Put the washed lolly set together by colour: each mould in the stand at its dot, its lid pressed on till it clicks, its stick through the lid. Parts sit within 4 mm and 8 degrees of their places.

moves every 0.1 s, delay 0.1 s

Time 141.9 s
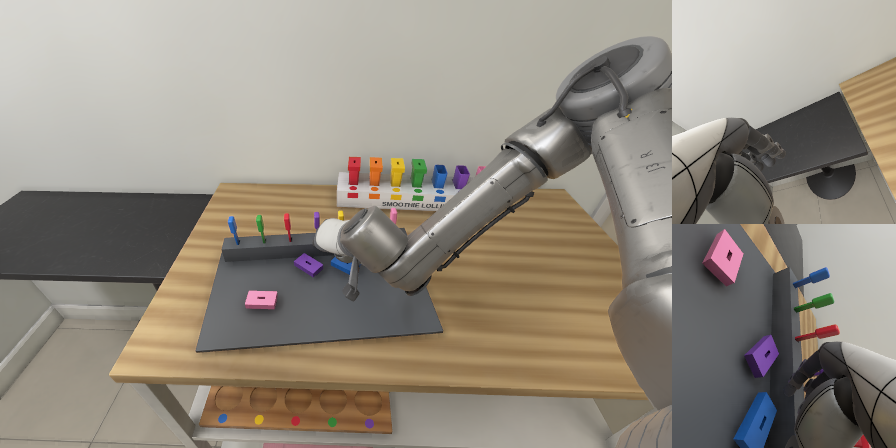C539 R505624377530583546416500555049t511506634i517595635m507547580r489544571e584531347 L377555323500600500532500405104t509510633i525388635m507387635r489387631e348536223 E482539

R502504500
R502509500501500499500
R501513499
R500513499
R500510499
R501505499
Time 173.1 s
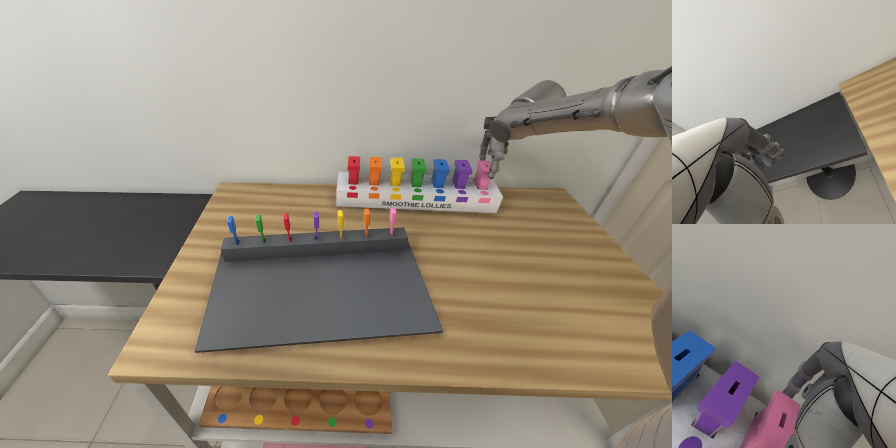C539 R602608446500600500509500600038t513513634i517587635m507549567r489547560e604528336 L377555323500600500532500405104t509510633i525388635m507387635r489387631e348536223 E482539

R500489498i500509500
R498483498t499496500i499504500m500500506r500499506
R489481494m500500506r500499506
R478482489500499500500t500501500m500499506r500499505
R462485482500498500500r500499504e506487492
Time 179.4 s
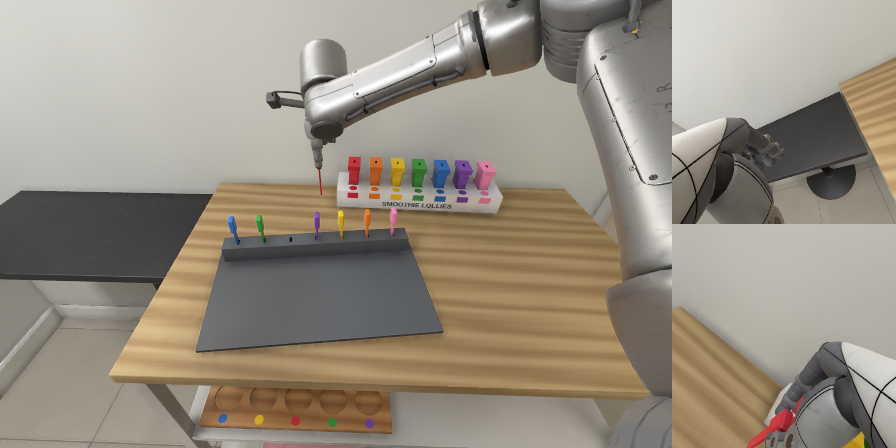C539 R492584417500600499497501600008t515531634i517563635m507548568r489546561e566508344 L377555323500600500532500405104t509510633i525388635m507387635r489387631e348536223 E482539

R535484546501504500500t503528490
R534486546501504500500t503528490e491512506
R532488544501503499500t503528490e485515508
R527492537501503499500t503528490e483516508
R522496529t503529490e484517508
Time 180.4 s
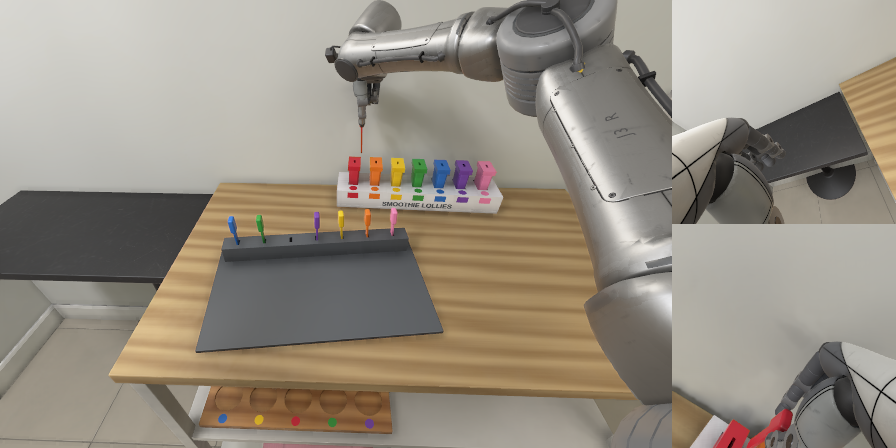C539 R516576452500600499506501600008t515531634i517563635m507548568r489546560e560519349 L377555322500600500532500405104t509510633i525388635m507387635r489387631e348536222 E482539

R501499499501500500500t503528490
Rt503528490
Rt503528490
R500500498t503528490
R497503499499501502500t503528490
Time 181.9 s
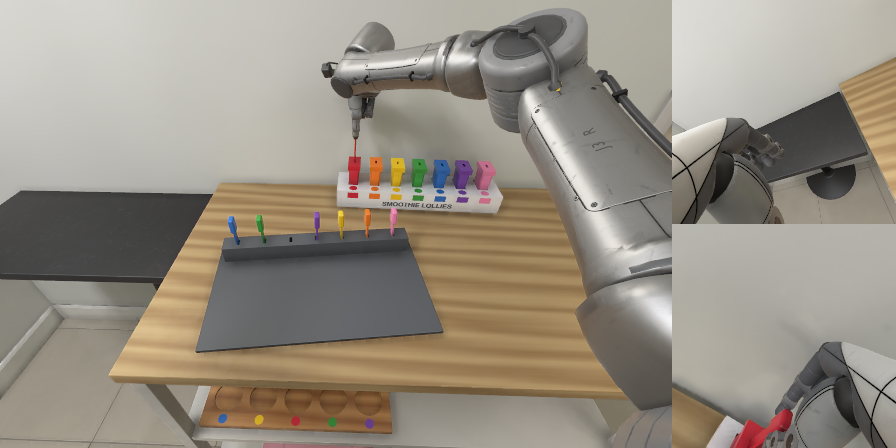C539 R513585453495600498510503600008t515531634i517563635m507548568r489546560e558524350 L377555322500600500532500405104t509510633i525388635m507387635r489387631e348536222 E482539

Rt503528490
Rt503529490
Rt503529490
R502504499t503528490
R502512499t503528490
R501520498t503528490
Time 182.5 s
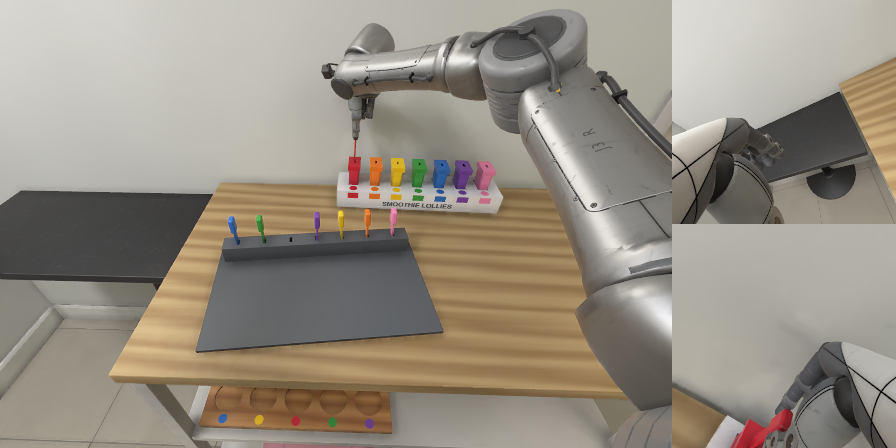C539 R513586453495600498510503600008t515531634i517563635m507548568r489546560e558525351 L377555322500600500532500405104t509510633i525388635m507387635r489387631e348536223 E482539

R501525498t503528490e495512503
R502527499t503528489
R501525499t503528489
R501521498t503528490
R501515498t502528490
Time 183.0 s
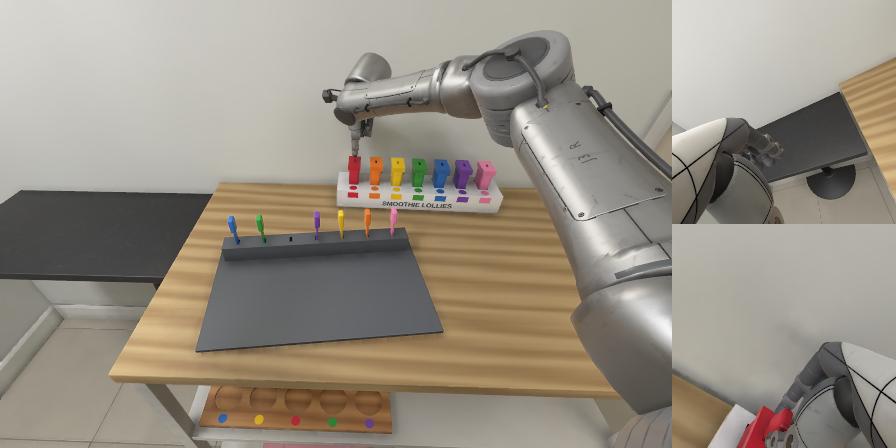C539 R513599453495600498510503600008t515531634i517563636m507548568r489546560e558530352 L377555322500600500532500405104t509510633i525388635m507387635r489387631e348536223 E482539

R501507499t502528490
Rt502528490
Rt502528490
Rt502528490
R501502499t502528490
Rt501515496i502486495
R501501498t500501500i500499500
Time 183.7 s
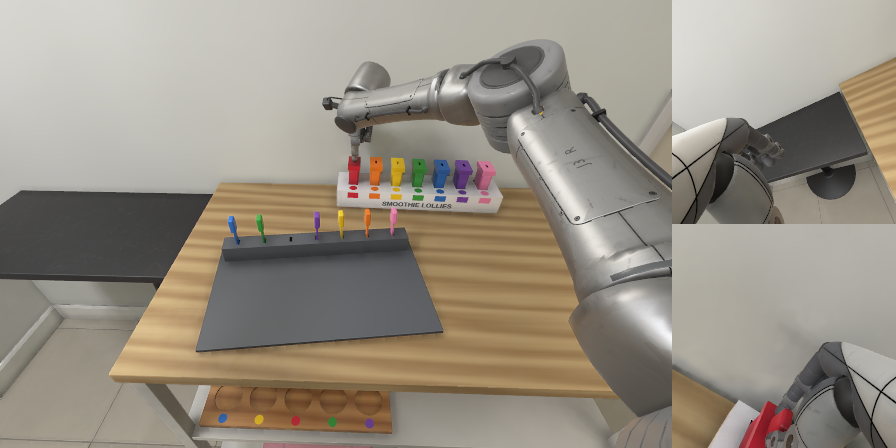C539 R513602454495600498509502600008t515531634i517563635m507548568r489546560e558532353 L377555323500600500532500405104t509510633i525388635m507387635r489387631e348536223 E482539

Rt500499500i500501500
R501500499
Rt500500499i500501500
R501498498t500500499
R501497498t499496500i499505500m500500501r500500501
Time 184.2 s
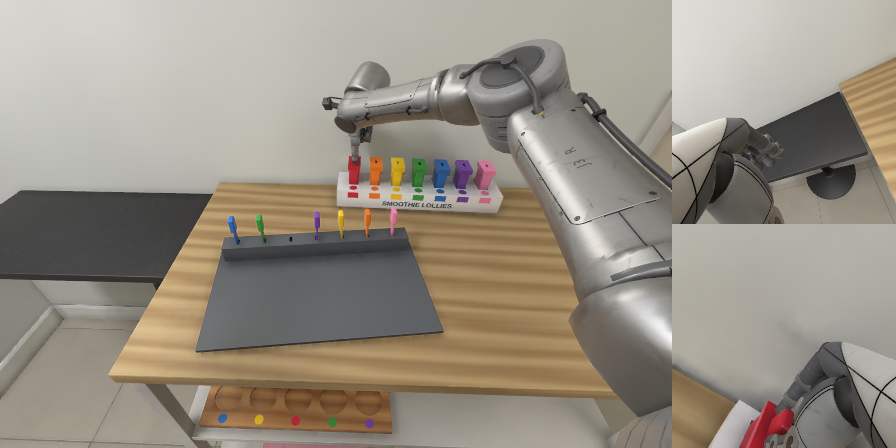C539 R513602453495600498509503600012t515529634i517565636m507548568r489546560e558532352 L377555322500600500532500405104t509510633i525388635m507387635r489387631e348536223 E482539

Rt499493500i499512499m500499505r500498505
R501494499t498491500i499514499r500499506
R501487499t499491500i500513500m499499508r500499506
R501479496t498492500i500509500m499500507r500499506
R502473491t499495500
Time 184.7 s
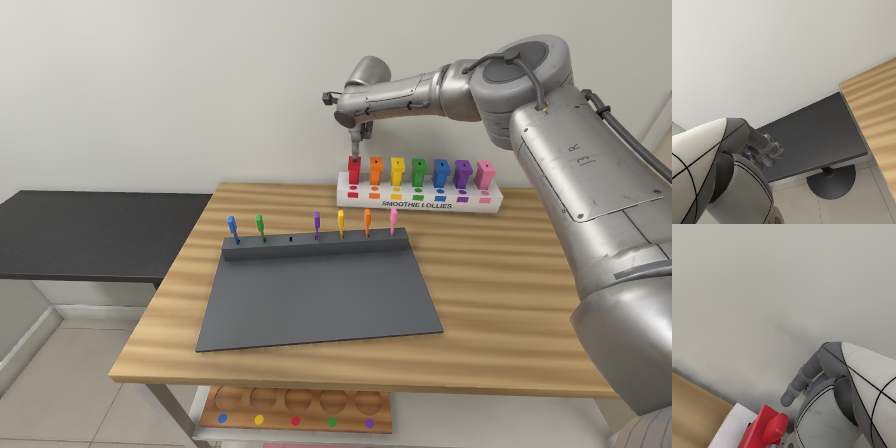C539 R513598453495600498510503600029t513518634i516581635m507547576r489545567e558531352 L377555322500600500532500405104t509510633i525388635m507387635r489387631e348536222 E482539

R503473479500498499500t500499500m500500503r500499503e515476493
R504480462500496499500e530468487
R505489448501495499500e540469484
R506498441500495499500e541477483
R506504439500494499500e538484483
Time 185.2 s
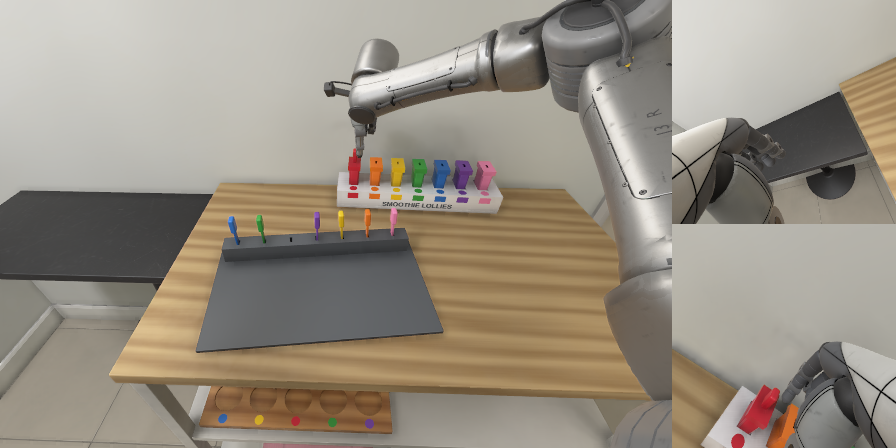C539 R514589436497600500504500600033t513516634i516585635m507547580r489543571e572517346 L377555322500600500532500405104t509510633i525388635m507387635r489387631e348536223 E482539

R506509440499494499500e534490484
R506512441499494499500e530495486
R505514443499495499500e526498488
R505516449499495499500
R504516458499496499500
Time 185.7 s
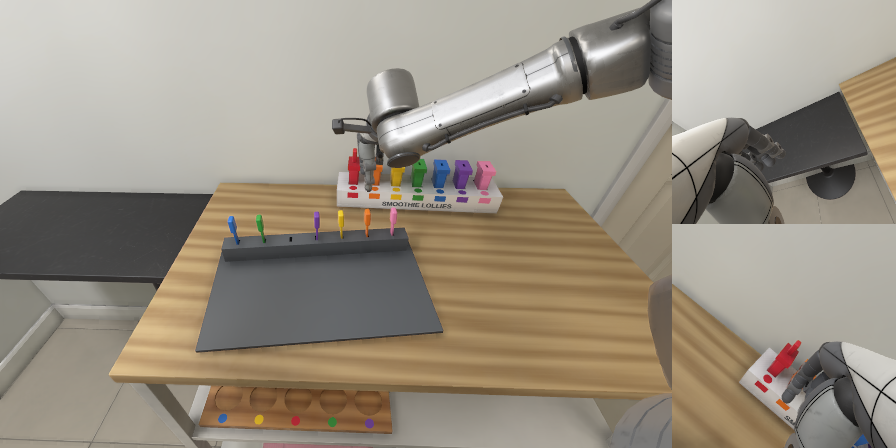C539 R517594406499600501494499600033t513516634i516585635m507547580r489543571e591511338 L377555323500600500532500405104t509510633i525388635m507387635r489387631e348536223 E482539

R503515470499497499500
R502513482
R501508492
R501503497
hold
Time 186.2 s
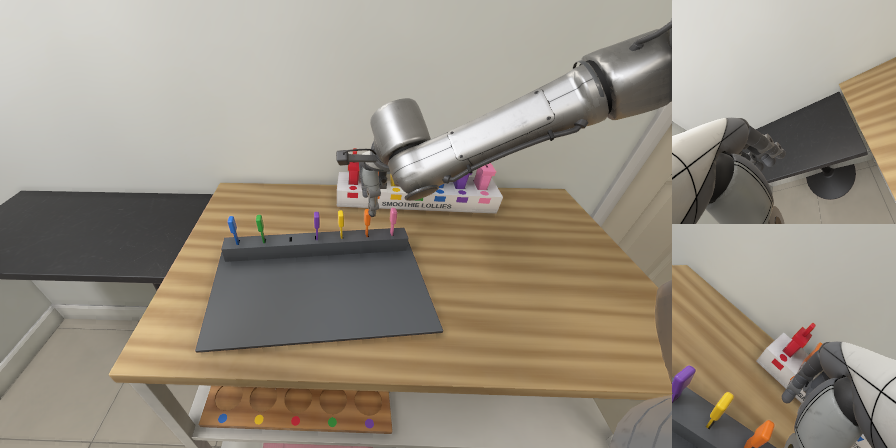C539 R518600395500600500491500600033t513516634i516585635m507547580r489543571e596514336 L377555323500600500532500405104t509510633i525388635m507387635r489387631e348536223 E482539

hold
hold
R501507499t500504500i500497500
R501515499t501507500i500493500
R501520499t501510500i500490500
R501520499500499500500t501510500i500489500e495510507
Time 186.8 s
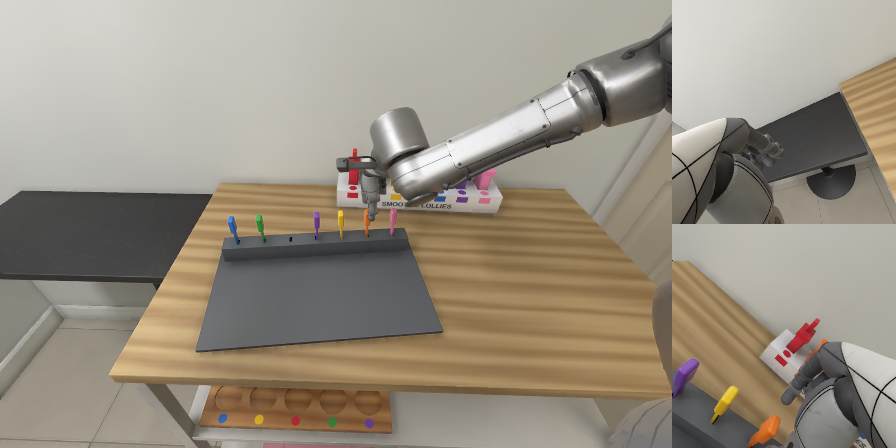C539 R518605395500600500491500600026t514521634i516580635m507547580r489543571e596516337 L377555323500600500532500405104t509510633i525388635m507387635r489387631e348536223 E482539

R501515499t501509500i500489500
R501509499t501508500i501489500
R500504499t501509500i501489500
R500499499t501509500i500495500
R501491499t500503499i501495498
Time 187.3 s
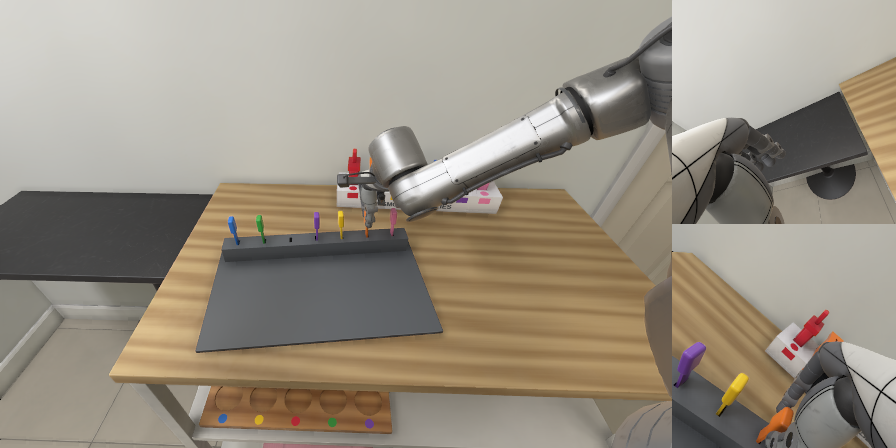C539 R518611395500600500490500599008t515532635i517567636m507547580r489543571e595519339 L377555323500600500532500405104t509510633i525388635m507387635r489387631e348536223 E482539

R501482499t501513495i503484493m500500497r500500497
R501472500t502523491i505474489
R501466502t502527490i504475489m500500496r500500497e500481492
R504465514500502500500t503528490i503475489m500500497r500500497e496482494
R508468529500503500500t503527490i497475489m500500497r500500497e493486497
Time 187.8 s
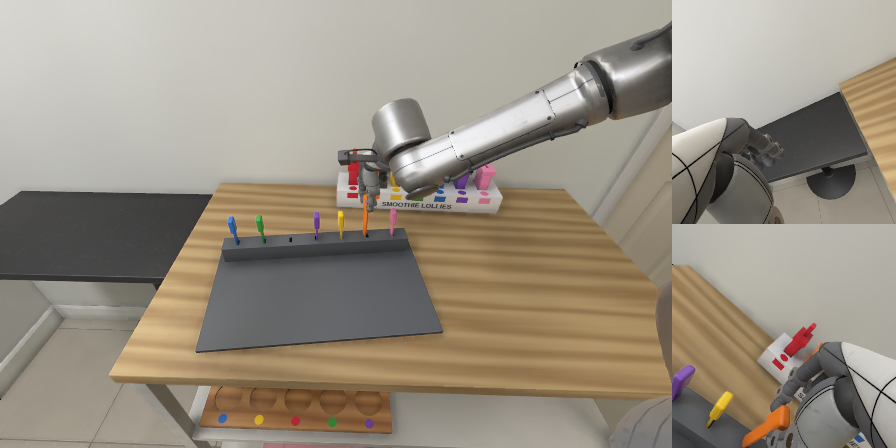C539 R518598396500600500490500600005t516533634i528563635m507547576r489543568e597514336 L377555323500600500532500405104t509510633i525388635m507387635r489387631e348536223 E482539

R511470544500503500500t504526490i495474488m500500497r500500497e488491502
R513471553500504500500t504527490i503474489m500500497r500501497e483494506
R514472557501505500500t504527490m500500497r500501497e478496509
R514474558501505499500
R515476559501505499500t504527490m500500497r500501498
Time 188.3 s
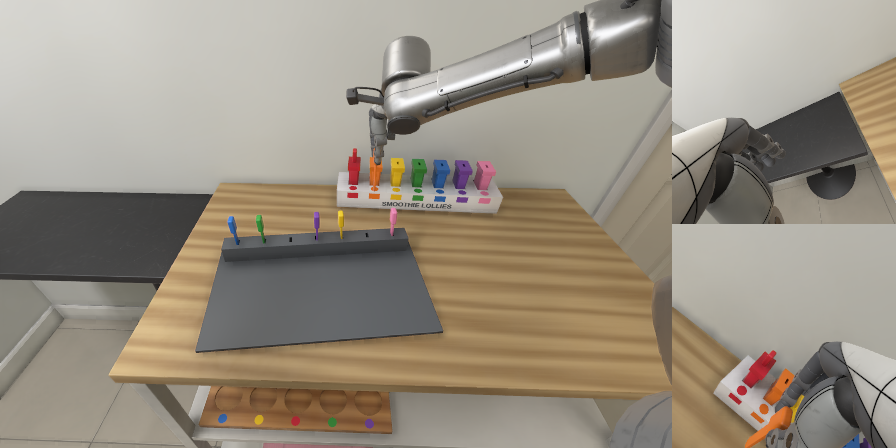C539 R524583422500600499498501600006t516533634i519565635m507547571r489544563e590508336 L377555323500600500532500405104t509510633i525388635m507387635r489387631e348536223 E482539

R514479557502505500500
R513485550502505500500
R511491542501504499500t504527490m500501498r500501499
R508498529501503499500
R505503515
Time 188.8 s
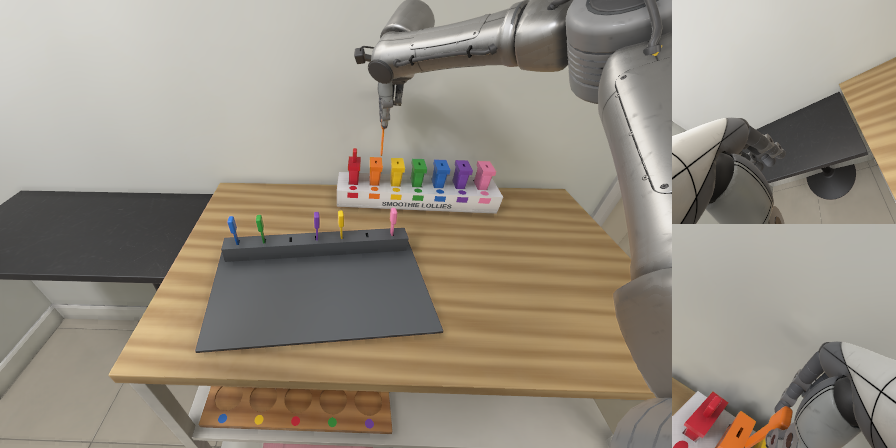C539 R530575448500600499505501600007t516533634i519565635m507548568r489546561e575514344 L377555322500600500532500405104t509510633i525388635m507387635r489387631e348536223 E482539

R503502505
hold
R501500499
R501500499501500500500
hold
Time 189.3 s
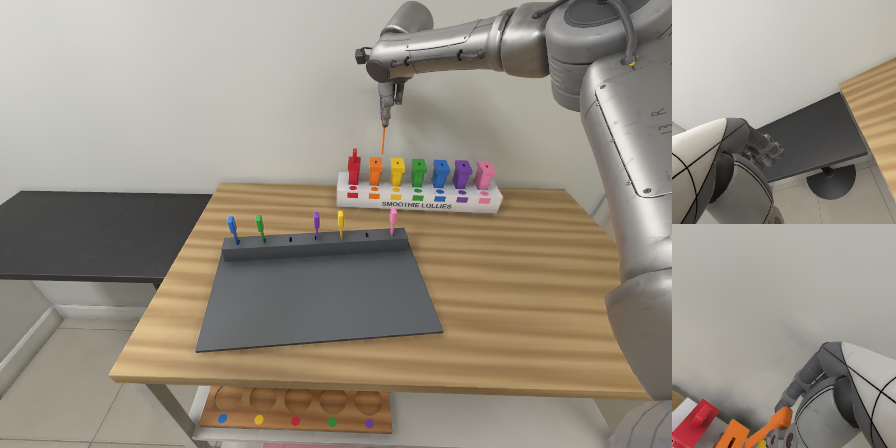C539 R531576451500600500506500600007t516533634i519565635m507548568r489546561e572516346 L377555322500600500532500405104t509510633i525388635m507387635r489387631e348536223 E482539

hold
R498503499500503501500e490502503
R495508500500505502500
R493511500500505502500
R495512500500504501500
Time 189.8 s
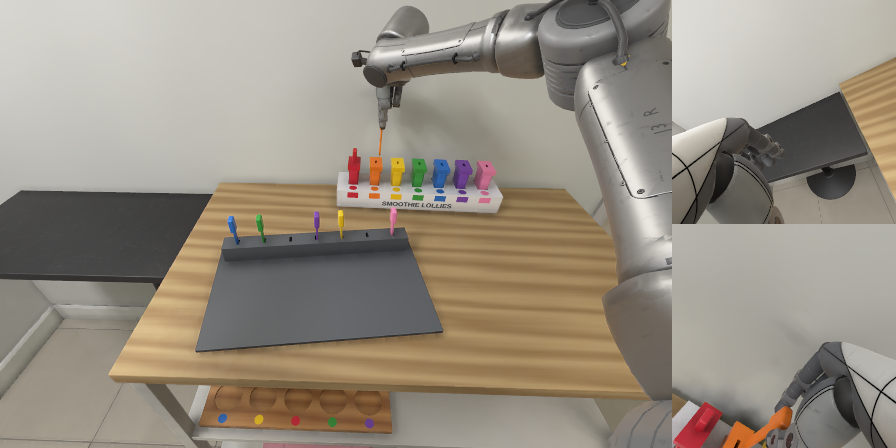C539 R529578452499600500511500599007t516533634i519565635m507548568r489546561e570516347 L377555322500600500532500405104t509510633i525388635m507387635r489387631e348536223 E482539

R498510500500502501500
R500507499
R501506498
R501507498
hold
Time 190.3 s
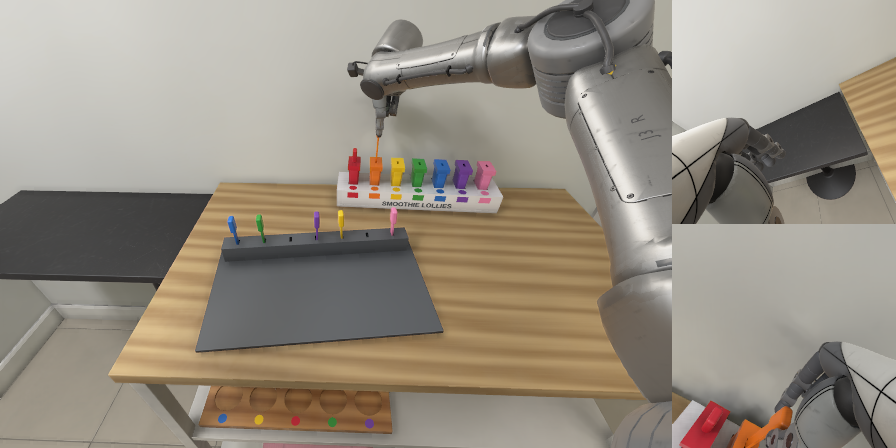C539 R528584452497600500513500599007t516533634i519565635m507548568r489546561e569519348 L377555322500600500532500405104t509510633i525388635m507387635r489387631e348536223 E482539

Rt507527490m500501500
R501499499t507527490
Rt507527490
R501501499t507527490
R501508499t507527490
R501516499t507527490
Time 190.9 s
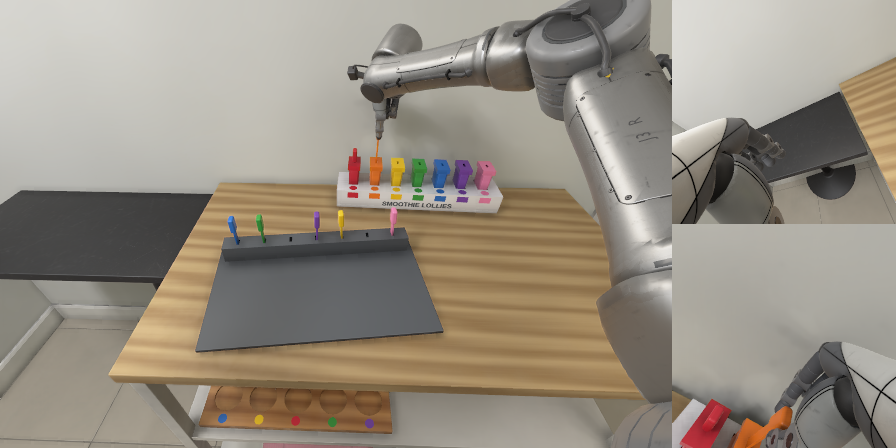C539 R528585452497600500513500599007t516533634i519565635m507549567r489546561e569520348 L377555322500600500532500405104t509510633i525388635m507387635r489387631e348536223 E482539

R501522499t507527490
R501526498t507527490e495512505
R501527498t507527490
R501524499t508527490
R501518499t508527490
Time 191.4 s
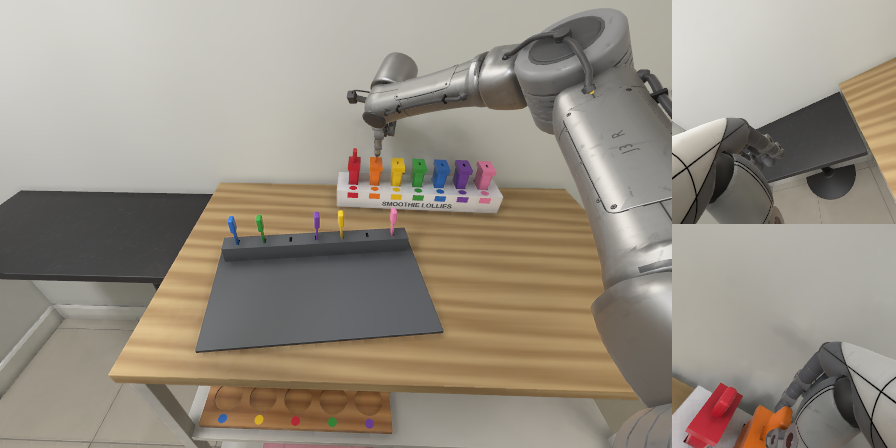C539 R528598452498600500513501599007t516533634i519565635m507549567r489546561e569524349 L377555322500600500532500405104t509510633i525388635m507387635r489387631e348536223 E482539

R501511499t508527490
R500504498t508527490
Rt508527490
R501502499t508527490
Rt508527490
Rt507521493i502480492
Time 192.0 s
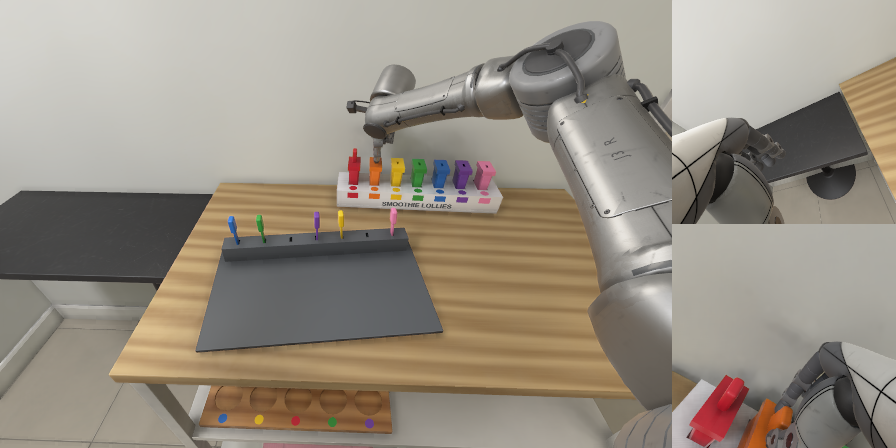C539 R528602452497600500513500599007t516533634i519565635m507549567r489546561e569528350 L377555323500600500532500405104t509510633i525388635m507387635r489387631e348536223 E482539

Rt502507498i500493498
R501501499t500499500i500501500
R501500499
Ri500501500
R501498498t500500499
Rt500498500i500502500
R501497499t499494500i500508500m500499504r500499503
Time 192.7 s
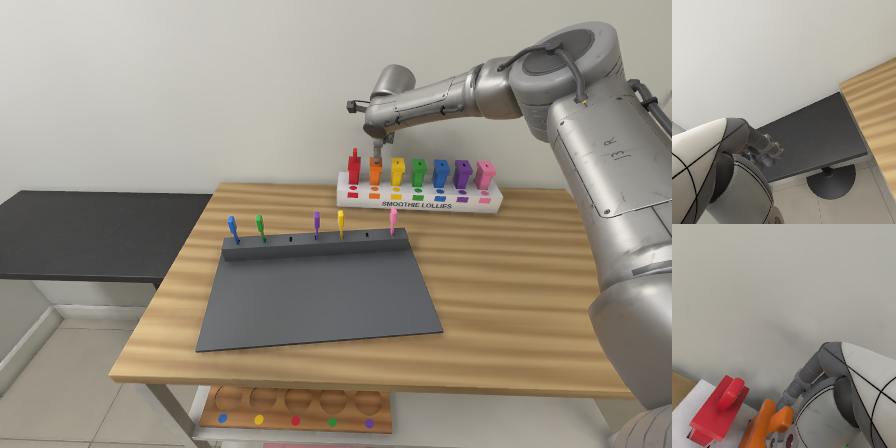C539 R528602452497600500513500599011t515531634i518568636m507549568r489546561e569527350 L377555322500600500532500405104t509510633i525388635m507387635r489387631e348536223 E482539

R501496499t498491500i499511499m500498507r500499506
R501490499t498490500i498512500m500498508r500499506
R500482497t498490500i498511500m500499507r500499506
R498475492500499500500t499494500m500500505r500499505
R495472485500498500500m500500504e504481494
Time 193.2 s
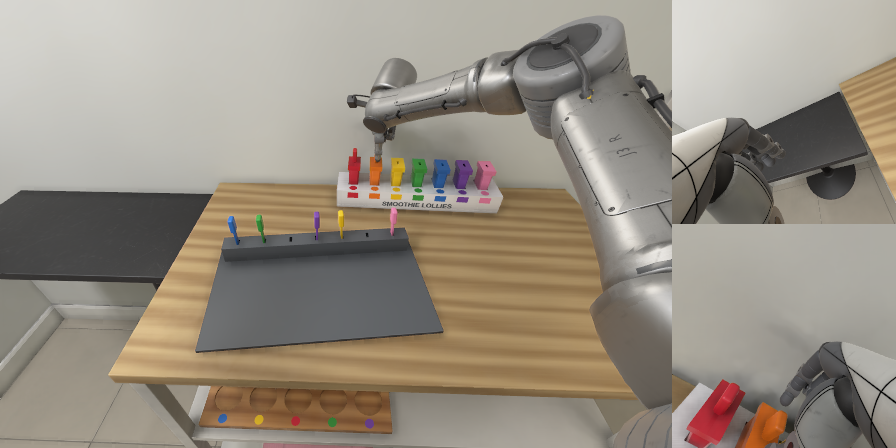C539 R528598452497600500513500599028t514520634i516582636m507547576r489545567e570525349 L377555322500600500532500405104t509510633i525388635m507387635r489387631e348536222 E482539

R489478469500497499500e511475490
R481485454500495499500e517474487
R478494445500494499500e519479487
R476501442499493500500e516485489
R476507442499493500500e512490492
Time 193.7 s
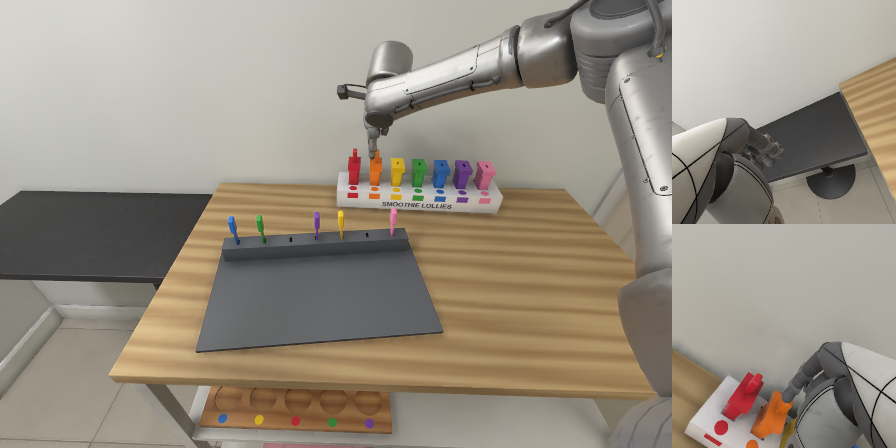C539 R520589434499600501506499600033t513517634i516585635m507547580r489544571e578513343 L377555322500600500532500405104t509510633i525388635m507387635r489387631e348536223 E482539

R476511443499493499500e508493494
R477513444499493499500
R478515446498494500500
R481515454498495500500
R485516463499496500500
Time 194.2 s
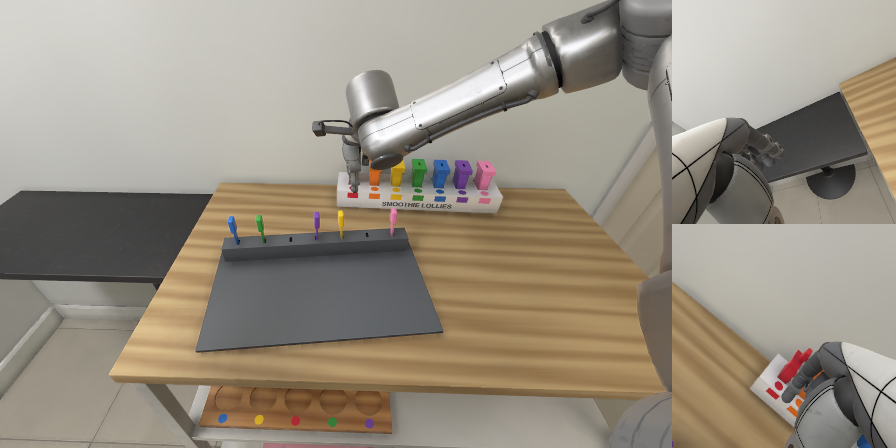C539 R508594405500600501494499600033t513517634i516585635m507547580r489544571e584509340 L377555323500600500532500405104t509510633i525388635m507387635r489387631e348536223 E482539

R490514476499497500500
R495510487499498500500e494502503
R499506494
hold
hold
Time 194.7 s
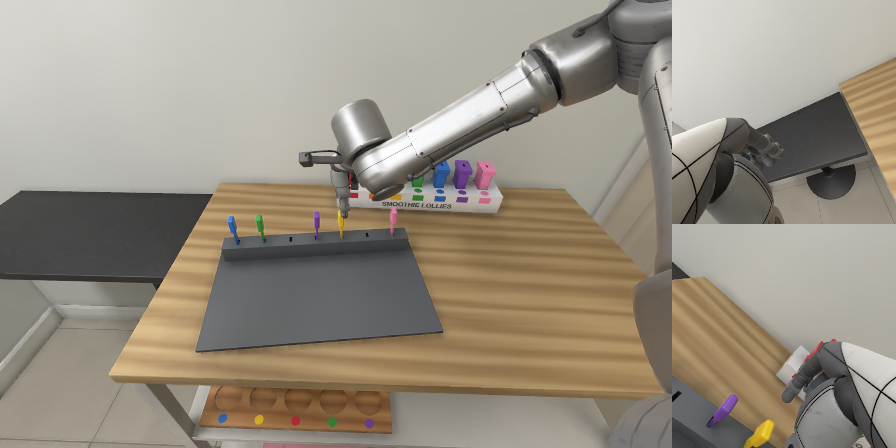C539 R503600393500600500490500599033t513517634i516585635m507547580r489544571e583510341 L377555323500600500532500405104t509510633i525388635m507387635r489387631e348536223 E482539

hold
R500506499t500504500i500496500
R500514499t501507500i500493500
R501520499t501510501i500490500
R501520500t501510501i500489500
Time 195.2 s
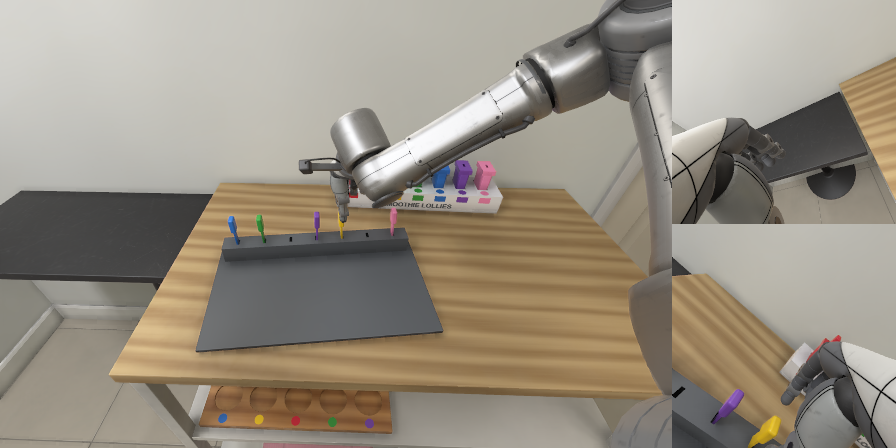C539 R503604393500600500490500599026t514521634i516580635m507547580r489544571e582512342 L377555323500600500532500405104t509510633i525388635m507387635r489387631e348536223 E482539

R501515499t501509500i500489500
R501509499t502509500i501489500
Rt502510500i501491500
R501499499t502508500
R501491499t500508497i501489496m500500499
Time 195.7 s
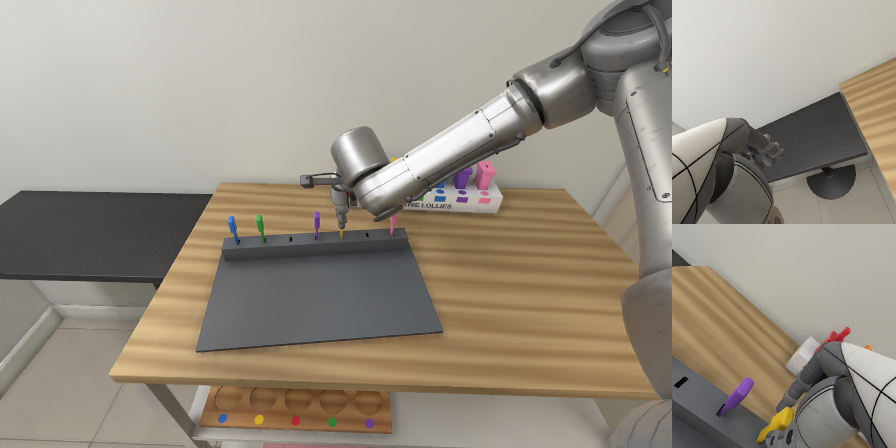C539 R503610393500600500490500599008t516533635i517568637m507547580r489544571e582517344 L377555323500600500532500405104t509510633i525388635m507387635r489387631e348536223 E482539

R501482499t501517493i503478491m500500497r500500497e499488496
R501472499500501500500t503526489i506471487m500500496e500482493
R503467501t503528489i505474489r500500497e502481491
R510467512500501500500t503529489i505474489m500500497r500500497e506484490
R519471525500502500500t503529489m500500497r500500497e508488491
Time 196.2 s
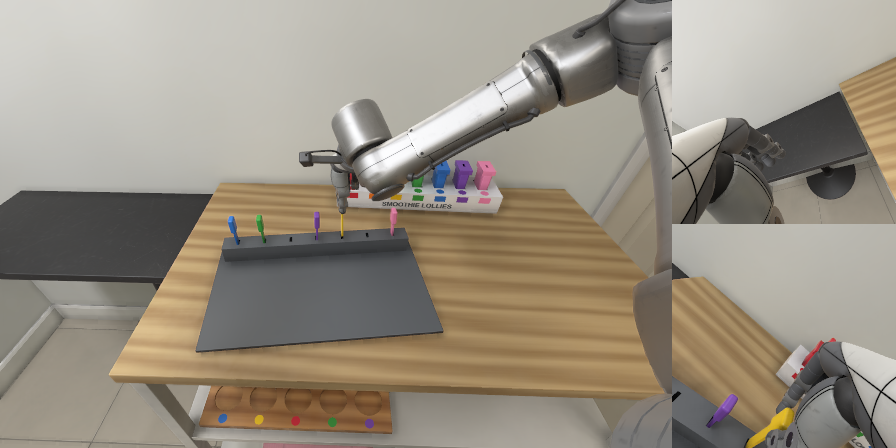C539 R503598394500600500491500600006t516533634i517565635m507547576r489544567e583510341 L377555323500600500532500405104t509510633i525388635m507387635r489387631e348536223 E482539

R529474536500503500500t503528489i505473488m500500497r500500497e511492492
R535474544500504500500t503528489m500500497r500501497e509495494
R538476547500504500500t503528489m500500497r500501497e506498497
R538477547501504500500t503528489m500500497r500501497e502500499
R538479547501504500500t503528489m500500497r500501498
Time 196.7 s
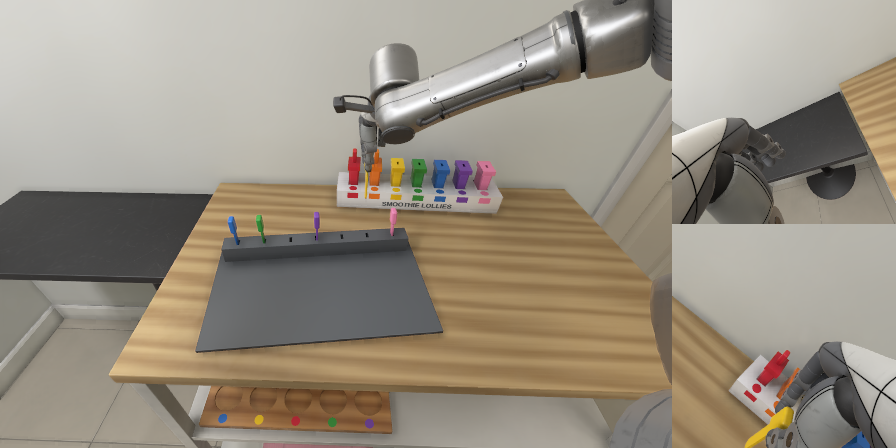C539 R520585416500600499496501600006t516534634i518565635m507547572r489545562e588506337 L377555323500600500532500405104t509510633i525388635m507387635r489387631e348536223 E482539

R538480548501504500500t503528489m500501497
R538482549501504499500t503528489r500501499
R537485547501504499500t503528489
R533489541501504499500t503528489m500501499e482512513
R527494533501503499500t503528489e482512512
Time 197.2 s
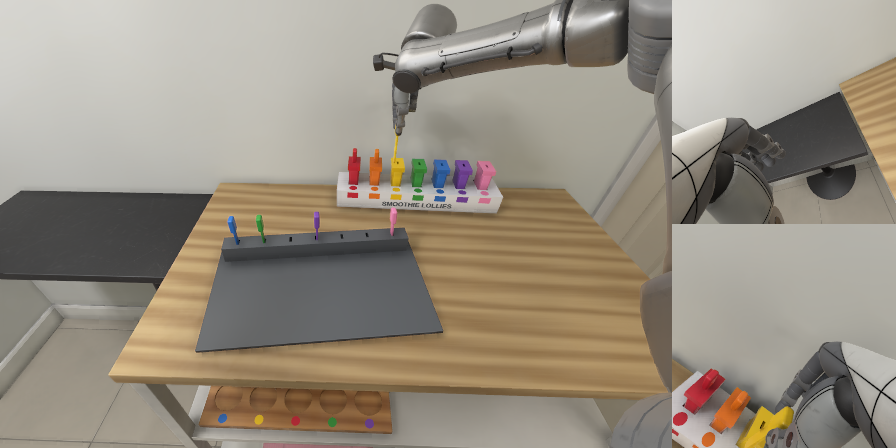C539 R539576441500600499503501600006t516534634i518565635m507548568r489546560e586510339 L377555323500600500532500405104t509510633i525388635m507387635r489387631e348536223 E482539

R518499522502502499500t503528489
R510503512t504528489
R505502505501501500500t504528489
Rt504528489
Rt504528489
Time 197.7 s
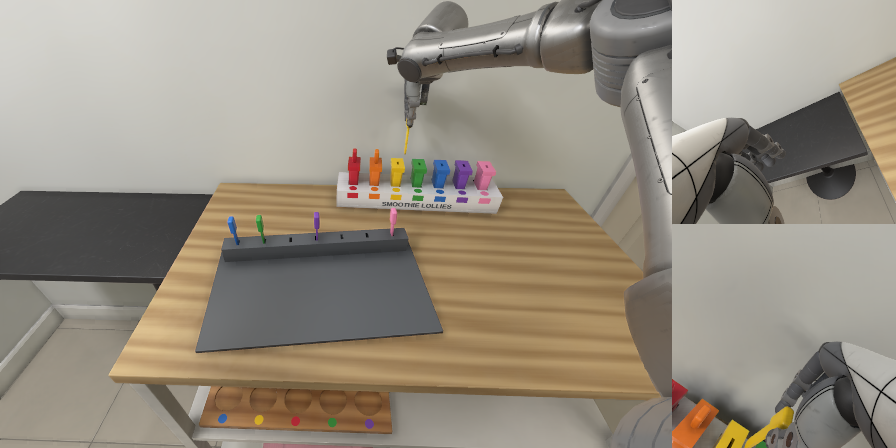C539 R546576450500600500506500600007t516534634i518565635m507549568r489546560e581514343 L377555322500600500532500405104t509510633i525388635m507387635r489387631e348536222 E482539

Rt504528489
Rt504528489
Rt504528489
Rt504528489
R500499498t504528489
Rt504528489
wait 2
R497504499500502500500
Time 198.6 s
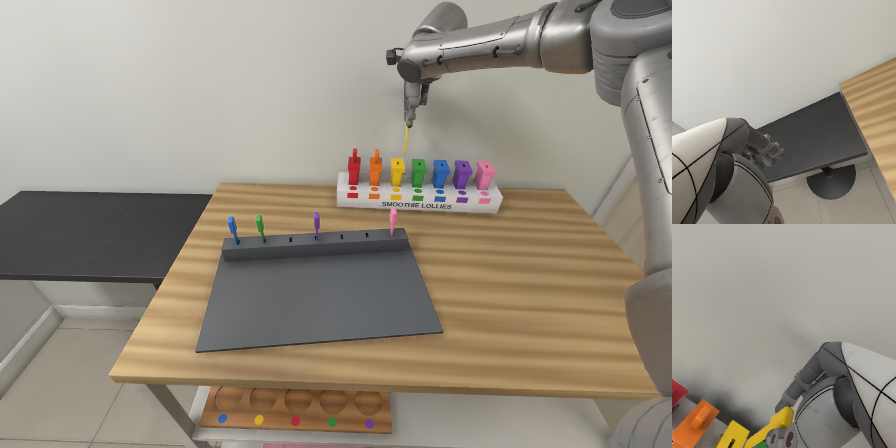C539 R546576450500600500506500600007t516534634i518565635m507549568r489546560e581514343 L377555322500600500532500405104t509510633i525388635m507387635r489387631e348536223 E482539

R493508499500503501500
R492512500501503501500
R494512500501502501500
R498511499
R500508498
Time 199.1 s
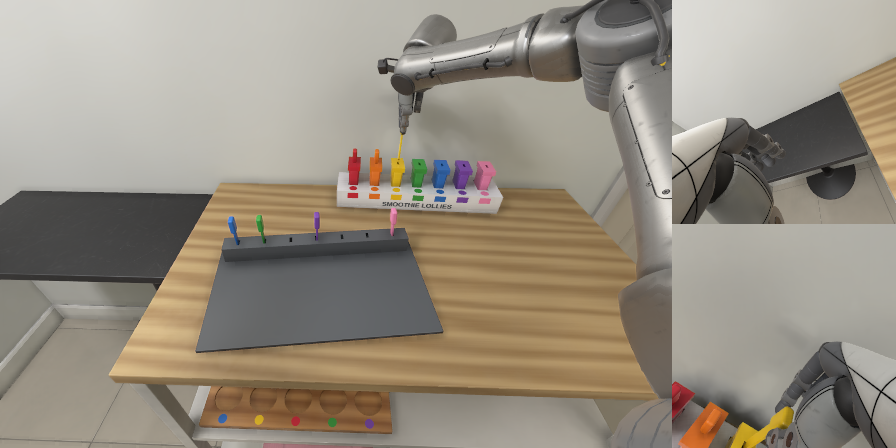C539 R542581451499600501510499599007t516534634i518565635m507549568r489546560e579516344 L377555322500600500532500405104t509510633i525388635m507387635r489387631e348536223 E482539

R501507498
R501507499
R501505499500501500500
hold
hold
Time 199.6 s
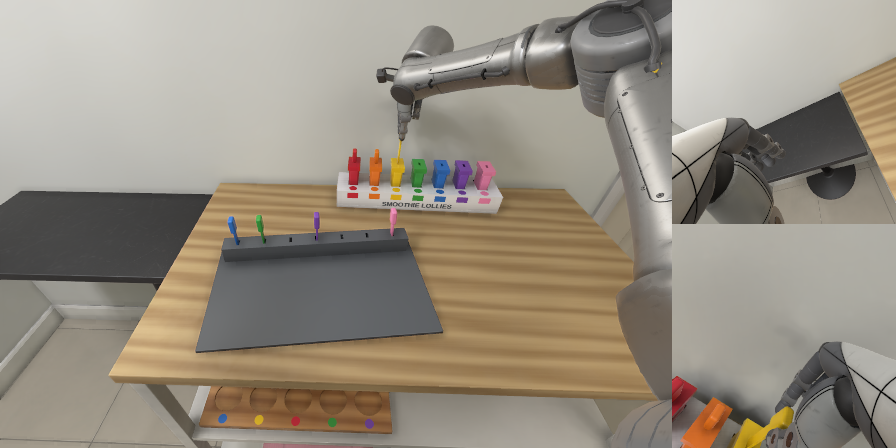C539 R542585451499600501511500599007t516534634i518565635m507549568r489546560e579518345 L377555322500600500532500405104t509510633i525388635m507387635r489387631e348536222 E482539

hold
R501507498
R501516499e494507504
R501524499
R500526499
R500527499
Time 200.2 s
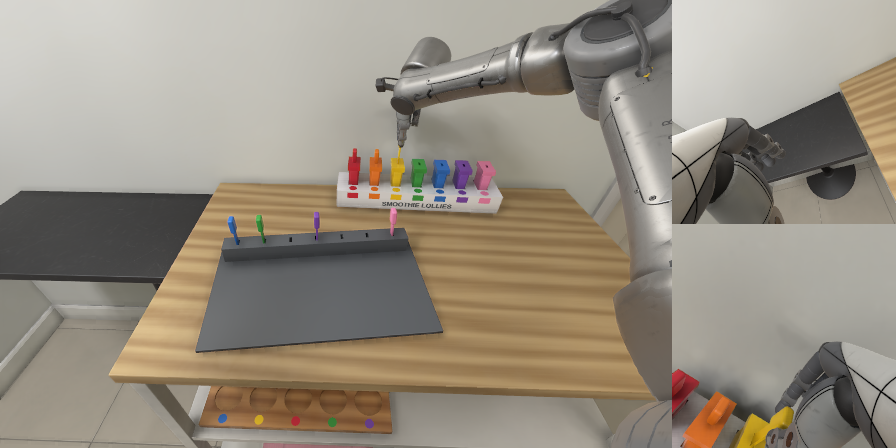C539 R542591451499600501511500599007t516534634i518565635m507549568r489546560e579519346 L377555322500600500532500405104t509510633i525388635m507387635r489387631e348536223 E482539

R500524499
R501517498
R501510498
R501504498
hold
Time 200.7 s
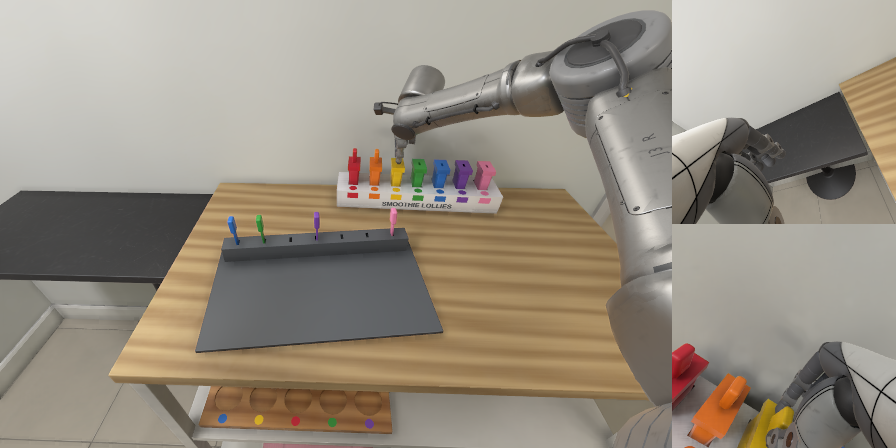C539 R542602451499600501511499599007t516534634i518565635m507549568r489546560e579525347 L377555322500600500532500405104t509510633i525388635m507387635r489387631e348536223 E482539

hold
hold
Rt503514496i501486495
R501501499t500501500i500500501
Rt500499500i500501500
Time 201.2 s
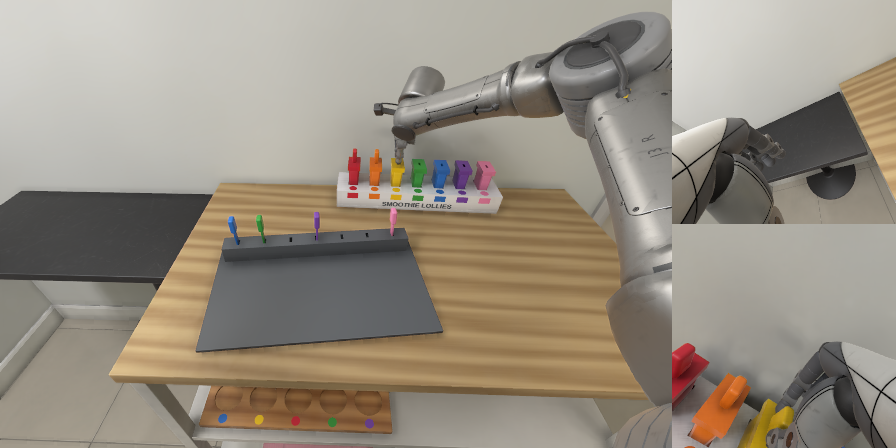C539 R542602451499600501511499599007t516534634i517566636m507549568r489546560e579525348 L377555323500600500532500405104t509510633i525388635m507387635r489387631e348536223 E482539

R501500499
Rt500500499i500500499
R500497499t500499500i500501500
Rt499496500i500505500m500500501r500500501
R501495498t499492500i500509500m500499506r500498505
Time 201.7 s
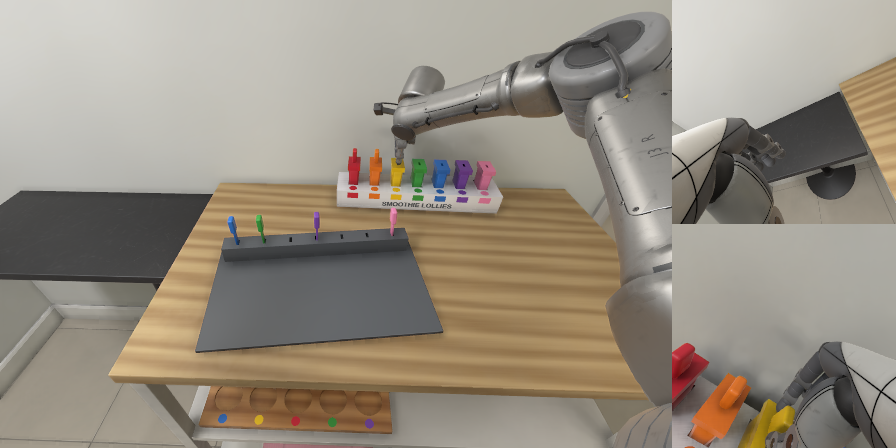C539 R542602451499600501511500599011t515531634i518569636m507549568r489546560e579525347 L377555322500600500532500405104t509510633i525388635m507387635r489387631e348536223 E482539

R501490498t498490500i499511500r500499506
R500483498t499490500i499511500m500500506r500499506
R495477495500499500500t499492500i499509500m500500506r500499506e495488498
R488475490m500499506
R474478479500498500500r500499503
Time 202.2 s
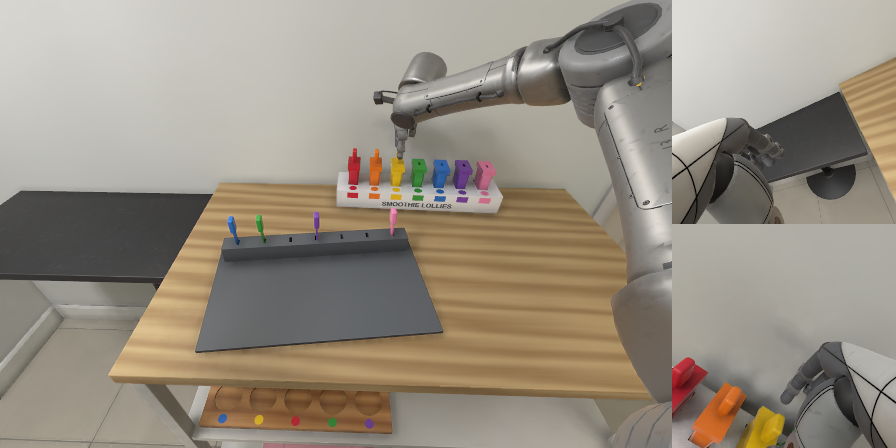C539 R541594449499600501510499599032t513518634i517584636m507548577r489544569e579521346 L377555322500600500532500405104t509510633i525388635m507387635r489387631e348536222 E482539

R461484470500497500500
R453491465500497500500e490484497
R450496463499497500500e485486499
R449499462499496499500e483489500
R450501462499496500500e482492501
